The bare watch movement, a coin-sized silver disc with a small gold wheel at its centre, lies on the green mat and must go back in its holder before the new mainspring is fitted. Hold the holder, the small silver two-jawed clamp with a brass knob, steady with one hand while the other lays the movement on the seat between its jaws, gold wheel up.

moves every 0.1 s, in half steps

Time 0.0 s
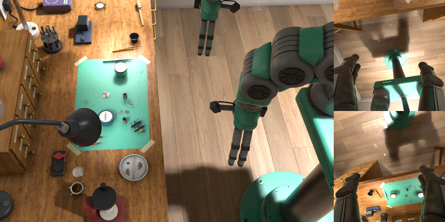C558 R537707452501600500490500401126t500425646i512574647m488574647e598624448 L551700359500600500510500599126t500575645i512426647m488426647e612623346

Lt500499500i500501500m500501500
R488502497500506502500t500506500i500494500m500494500 L492502503502502502500t500494500i500506500m500506500
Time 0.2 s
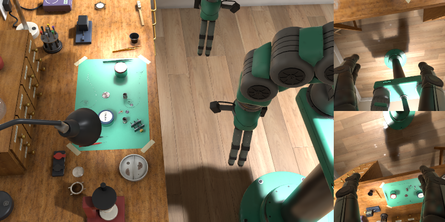C558 R537707452500600500489500401126t500425646i512574647m488574647e598624448 L551700359500600500510500599126t500575646i512427647m488427647e612623346

R471508492500516502500t500512500i500489500m500489500 L481508511506508504500t500488500i500512500m500512500
R451514486500530504500i500489500m500489500 L469516518511514509500t500488500i500512500m500512500
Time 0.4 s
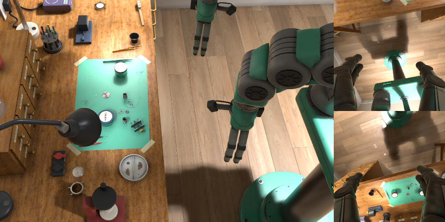C558 R533708451500600500482500402115t500433646i512566647m488566647e596625447 L548701360498600503514498599115t500567646i512435647m488435647e611623345

R435518479500544506500t500510499i500490499m500490499 L458524521517518513500t500490500i500511500m500511500
R428524477498552506500t500507500i500489500m500489500 L452530525521522518500t500493500i500511500m500511500
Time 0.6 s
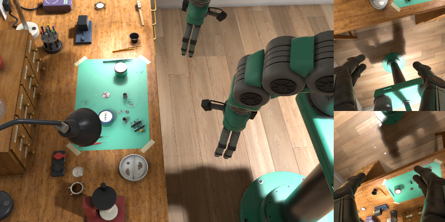C558 R526710448498600500465499406104t500439646i512560647m488560647e591627445 L543704363493599509521492597103t500561646i512441647m488441647e609625343

R426528476497558508500t500506500i500489500m500489500 L446534528522526524500t500495500i500511500m500511500
R427524479497560510500t500505500i500488500m500488500 L446536528522528526500t500495500i500511500m500511500
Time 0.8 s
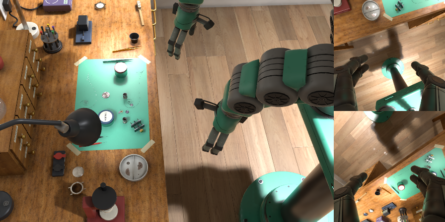C558 R518712446495600500446497416094t500442646i512553647m488553647e584630443 L537708366487597518532487594093t500558646i512448647m488448647e607627340

R432526477495560508500t500506500i500489500m500489500 L448538526524528528500t500494500i500511500m500511500
R436526477495560508500t500507500i500489500m500489500 L450536524524528530500t500493500i500511500m500511500
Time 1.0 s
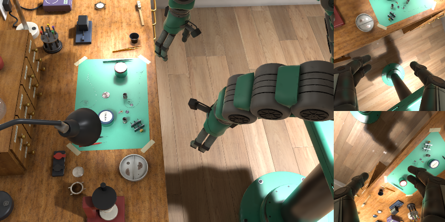C558 R511715443493600499429495429084t500445646i512547647m488547647e579634441 L531711369480594527542483589084t500554646i512454647m488454647e605630335

R437526479495560510500t500508500i500488500m500488500 L454538523522528532500t500492500i500511500m500511500
R437526481493558510500t500509500i500488500m500488500 L454540523520528534500t500491500i500512500m500512500
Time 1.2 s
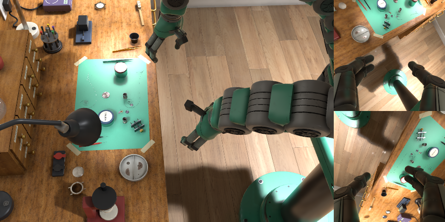C558 R504717441490600500416492446073t500450646i512540647m488540647e574637439 L526715371473589536553482583073t500550646i512460647m488460647e603634330

R437526481491558509500t500509500i500488500m500488500 L454538523519526536500t500491500i500505500m500505500
R437528479491560509500t500509500i500488500m500488500 L456540521519524536500t500491500i500505500m500505500
